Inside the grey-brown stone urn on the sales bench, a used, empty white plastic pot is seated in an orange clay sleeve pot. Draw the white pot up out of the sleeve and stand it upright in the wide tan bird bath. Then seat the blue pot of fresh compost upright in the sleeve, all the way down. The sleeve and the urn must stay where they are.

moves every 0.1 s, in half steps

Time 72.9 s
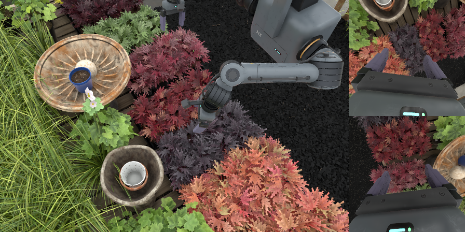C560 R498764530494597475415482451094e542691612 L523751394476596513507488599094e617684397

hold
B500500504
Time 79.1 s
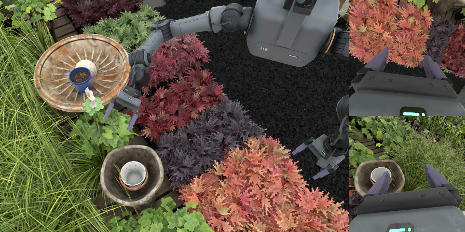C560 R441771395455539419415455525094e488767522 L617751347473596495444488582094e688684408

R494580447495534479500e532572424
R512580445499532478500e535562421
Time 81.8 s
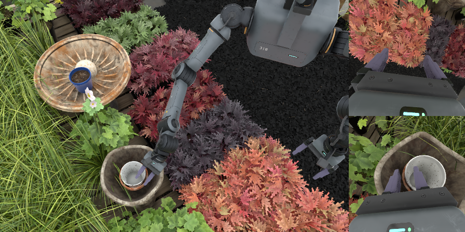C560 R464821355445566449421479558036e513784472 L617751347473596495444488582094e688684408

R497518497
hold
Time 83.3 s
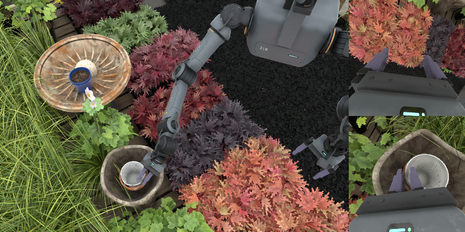C560 R464823355445566449421479558020e513784471 L617751347473596495444488582094e688684408

R500500500500500500496
hold
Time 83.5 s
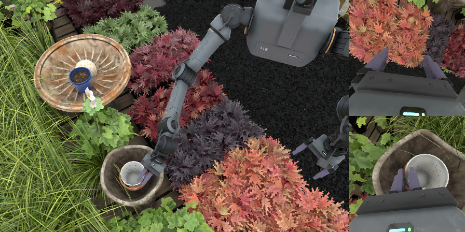C560 R464823355445566449421479558016e513784471 L617751347473596495444488582094e688684408

R500500500500500500496
hold
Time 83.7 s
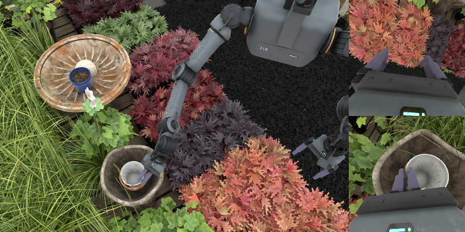C560 R464823355445566449421479558012e513784471 L617751347473596495444488582094e688684408

R500500500500500500497
hold
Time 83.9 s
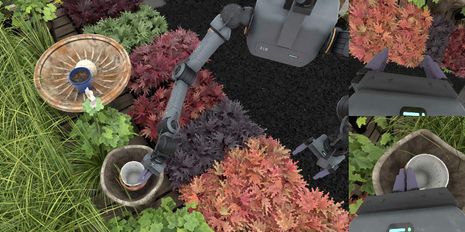C560 R464823355445566449421479558009e513784471 L617751347473596495444488582094e688684408

R500500500500500500497
hold
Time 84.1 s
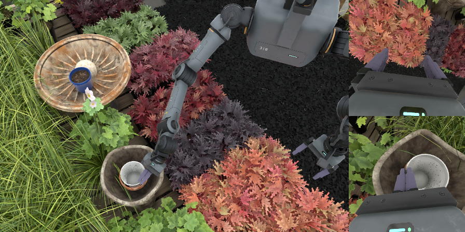C560 R464823355445566449421479558005e513784471 L617751347473596495444488582094e688684408

hold
R500496500
R503474499499500502497e502504501
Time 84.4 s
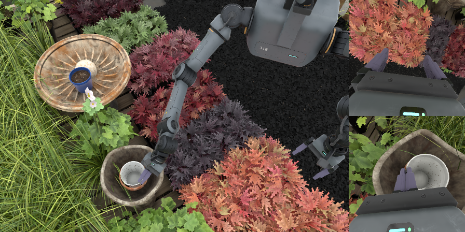C560 R464823355445567449421479557005e513784471 L617751347473596495444488582094e688684408

R503446497
R505422498500500500500
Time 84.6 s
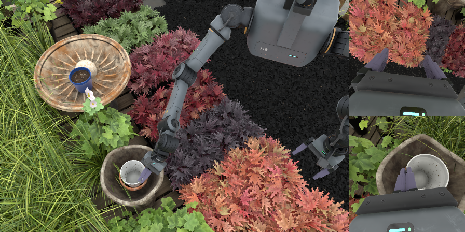C560 R464820355445566449421479557004e513784471 L617751347473596495444488582094e688684408

R503404499500500500505
R502396505
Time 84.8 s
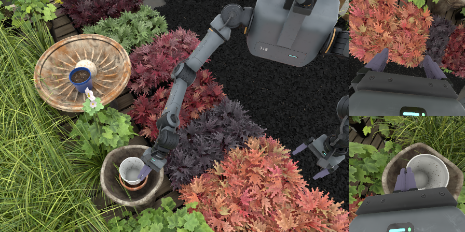C560 R465807354445566449421479557004e512782470 L617751347473596495444488582094e688684408

R503402520500502500500
R500424551501508498500
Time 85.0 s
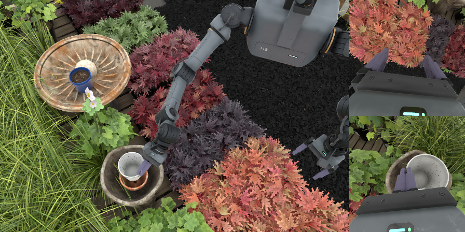C560 R465799355445566449421479558004e511781470 L617751347473596495444488582094e688684408

R496450581501516498500
R493476602501518498500
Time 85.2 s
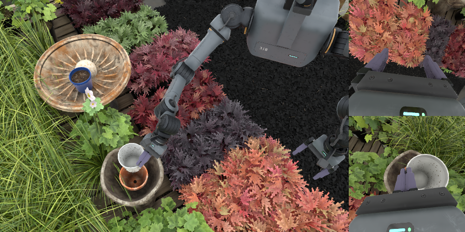C560 R465790365443566452424480562004e511784474 L617751347473596495444488582094e688684408

R490494609501518498500
R487500610501518498500
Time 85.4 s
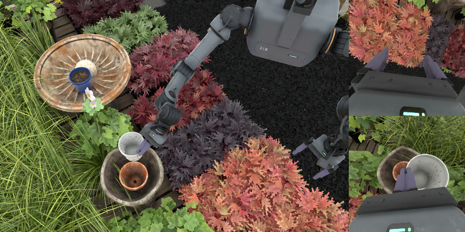C560 R464789374441566455427480566004e511790480 L617751347473596495444488582094e688684408

R486500608498518499500
R482500606498520499500
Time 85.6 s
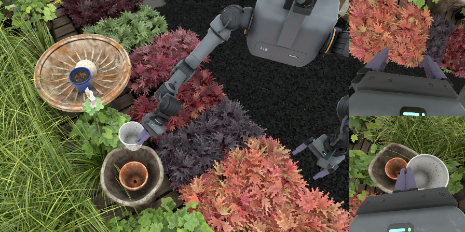C560 R463788389437566459433481572004e513795486 L617751347473596495444488582094e688684408

R478500607501520498500e521542554
R476500606501518498500e522538551
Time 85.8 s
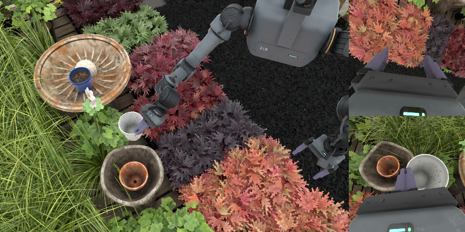C560 R460788400435567463438482576004e515800492 L617751347473596495444488582094e688684408

R473500607501518498500e521532548
R468498605501518498500e518524545
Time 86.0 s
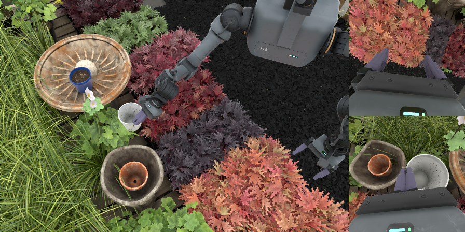C560 R458788409434567466442482579004e517803497 L617751347473596495444488582094e688684408

R464500604501520498500e517522540
R462500603501520498500e516518538
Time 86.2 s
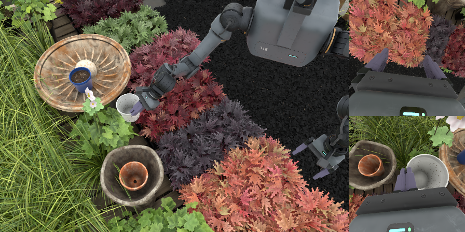C560 R453787424431567473449482584004e519806502 L617751347473596495444488582094e688684408

R460498603501518498500
R457498599501518498500
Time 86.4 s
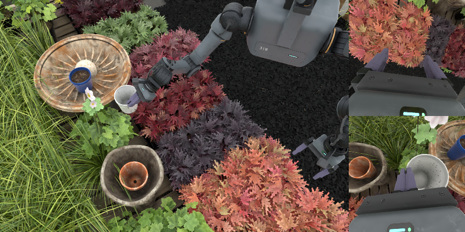C560 R449787435430568477455483587004e522808505 L617751347473596495444488582094e688684408

R453498598500518500500
R450496597500518500500
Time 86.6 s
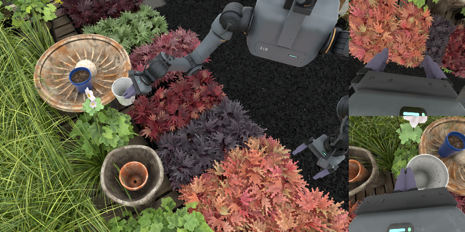C560 R444787446429568482461483590004e523809508 L617751347473596495444488582094e688684408

R448498596501520498500
R445498593499520497500
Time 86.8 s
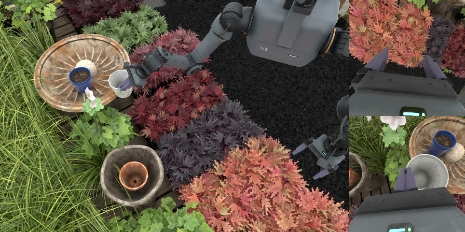C560 R440787454429569485465484592004e523809510 L617751347473596495444488582094e688684408

R441496591498518499500
R439496591500518500500
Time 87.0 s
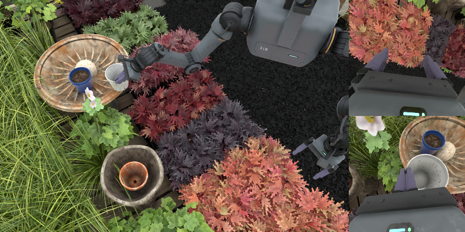C560 R432786467428569491473485595004e522809512 L617751347473596495444488582094e688684408

R437496590500518500500
R435496585501518498500
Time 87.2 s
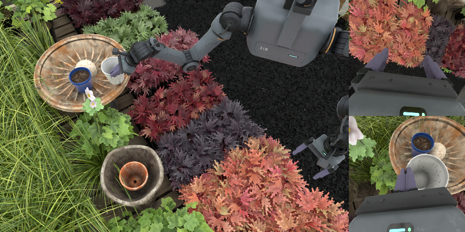C560 R425786477428569496480485597004e519807514 L617751347473596495444488582094e688684408

R433496584501518498500
R431496583500518500500
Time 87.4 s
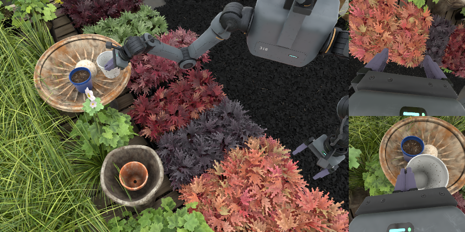C560 R419786484429570500485485598004e516805517 L617751347473596495444488582094e688684408

R432500580500518500500
R438518571500516500500
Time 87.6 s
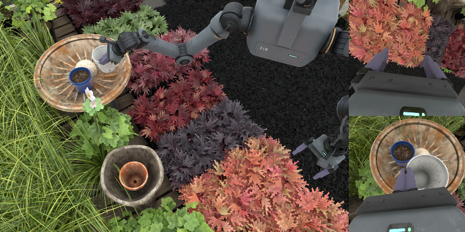C560 R410786495429570506493485599004e512801522 L617751347473596495444488582094e688684408

R448536555500512500500
R471546534
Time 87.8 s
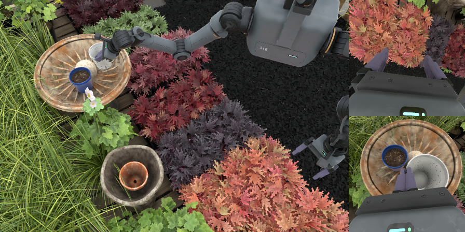C560 R405788500429570509497485599004e510799527 L617751347473596495444488582094e688684408

R490542511500502500500
R500526500
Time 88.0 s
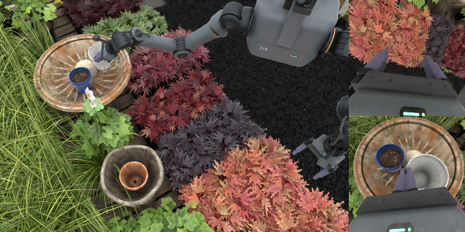C560 R402794503430570510499485599004e511799530 L617751347473596495444488582094e688684408

hold
hold
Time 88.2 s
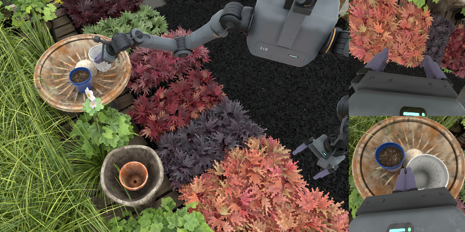C560 R402795503430570510499485599004e511800531 L617751347473596495444488582094e688684408

R500522500
R501544498501500498500
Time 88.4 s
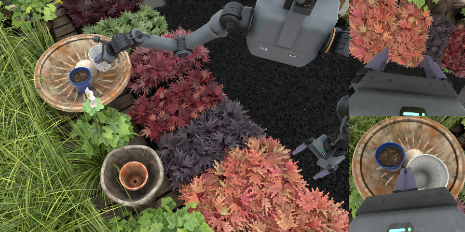C560 R402796503430570510499485599004e512800531 L617751347473596495444488582094e688684408

R503548499503500497500e513510516
R500538500e512508513
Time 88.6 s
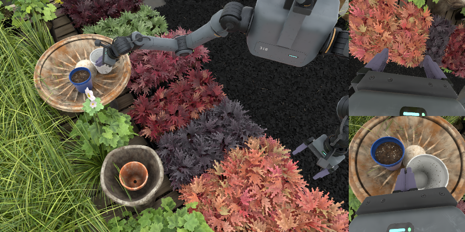C560 R403802503431571511499484599004e513801533 L617751347473596495444488582094e688684408

R500532500
R500524500
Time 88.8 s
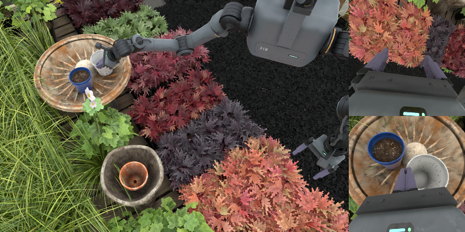C560 R402806503431571511499484599004e514801535 L617751347473596495444488582094e688684408

R500516500
hold
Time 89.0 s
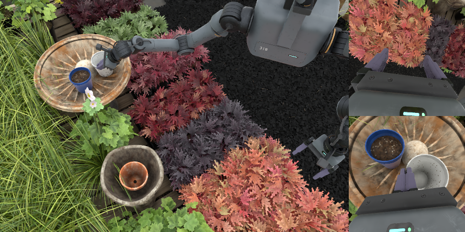C560 R402808503431571511499484599004e515801535 L617751347473596495444488582094e688684408

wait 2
R500498500500500500532
hold
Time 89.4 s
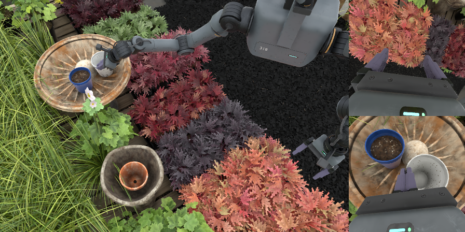C560 R402808503431571511499484599004e515801535 L617751347473596495444488582094e688684408

hold
hold
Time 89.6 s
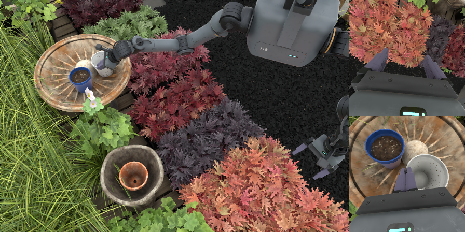C560 R402808503431571511499484599007e515801535 L617751347473596495444488582094e688684408

hold
hold
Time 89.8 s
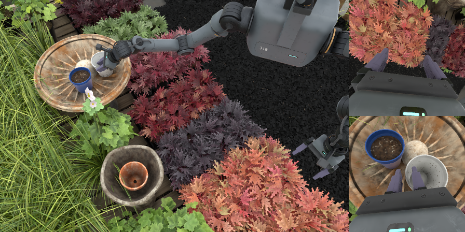C560 R402808503431571511499484599036e515801535 L617751347473596495444488582094e688684408

hold
hold
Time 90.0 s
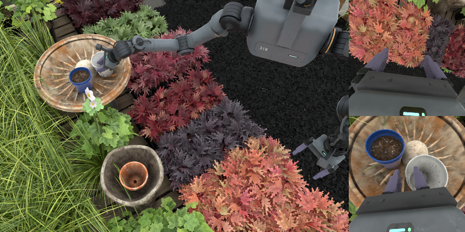C560 R402808503431571511499484599036e515801535 L617751347473596495444488582094e688684408

R500490500
R500470500
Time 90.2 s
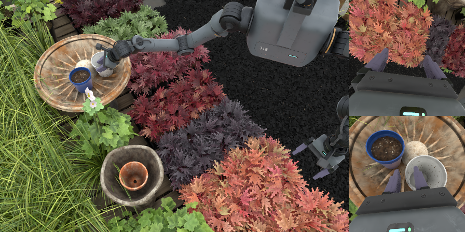C560 R403806503431571511499484599036e515801535 L617751347473596495444488582094e688684408

R493450489500498500500
R482440474497496501500
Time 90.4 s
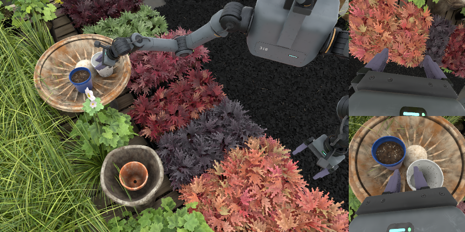C560 R401800501430571510498484599036e513800532 L617751347473596495444488582094e688684408

R468452454496492505500
R456482435495490507500
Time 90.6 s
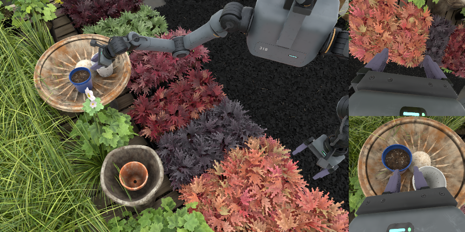C560 R399796497429570507495485599036e509798529 L617751347473596495444488582094e688684408

R451502425493488506500
R451506425493488506500
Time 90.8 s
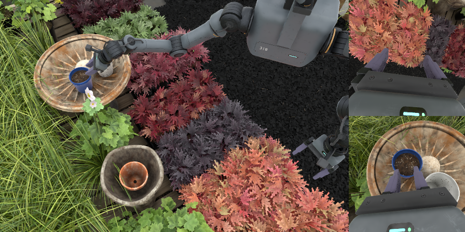C560 R392796487427568501490488599036e505794527 L617751347473596495444488582094e688684408

R458504435493488506500
R470504455494492504500
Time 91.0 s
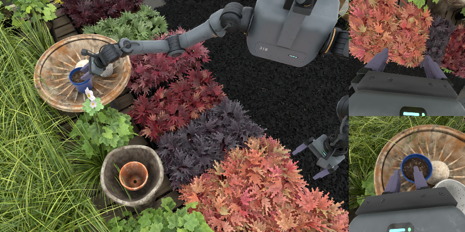C560 R388796482426567498488489599036e502791524 L617751347473596495444488582094e688684408

R482504472497496503500e492494486
hold
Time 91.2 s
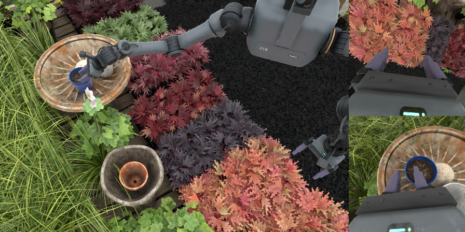C560 R386797478425566496486490599036e500790523 L617751347473596495444488582094e688684408

hold
hold
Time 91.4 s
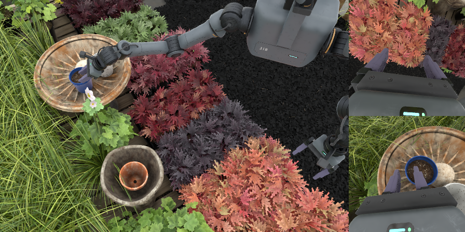C560 R386797478425566496486490599036e501790523 L617751347473596495444488582094e688684408

hold
R486512497
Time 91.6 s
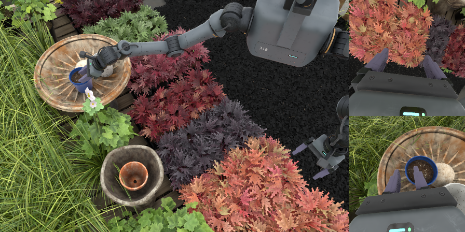C560 R386797478425566496486490599036e501790523 L617751347473596495444488582094e688684408

R475526493500498500500
R473532492
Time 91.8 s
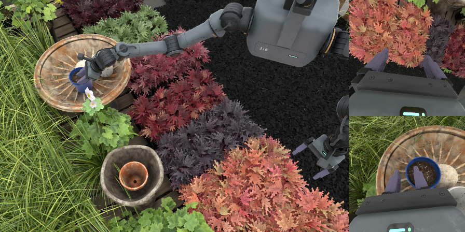C560 R382800477425566495485490598036e499788522 L617751347473596495444488582094e688684408

R477536494
R484534496
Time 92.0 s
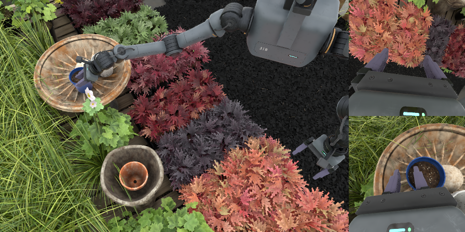C560 R380805477425566495485490598036e498787522 L617751347473596495444488582094e688684408

R492528497499500502500
R496516499
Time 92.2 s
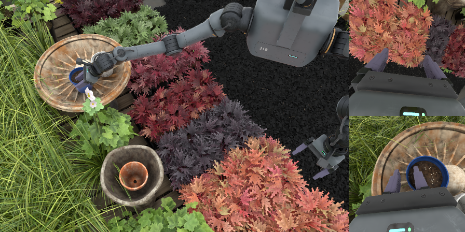C560 R379807477425566495485490598036e498787522 L617751347473596495444488582094e688684408

R500506500
hold
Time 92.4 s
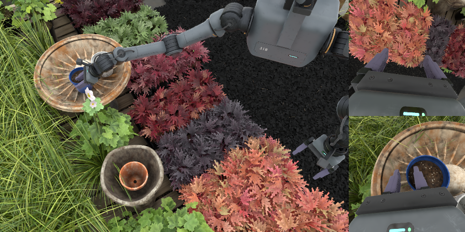C560 R379807477425566495485490598036e498787522 L617751347473596495444488582094e688684408

hold
R500502500500500500464
hold
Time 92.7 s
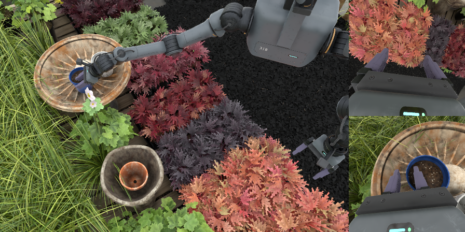C560 R379807477425566495485490598036e498787522 L617751347473596495444488582094e688684408

R500500500
hold
